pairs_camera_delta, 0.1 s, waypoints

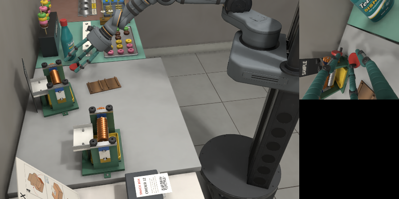R -350 -164 1377, -75 63 22, 3 -29 96, 60. Base. Camera 821, 0 -77 -64

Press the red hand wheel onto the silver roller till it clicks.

position x=+22 y=-10 z=+2 rotation rx=-0.6 ry=+1.3 rz=+0.3 grip=-7 | base forward=+0 left=+0 turn_left=+0.1
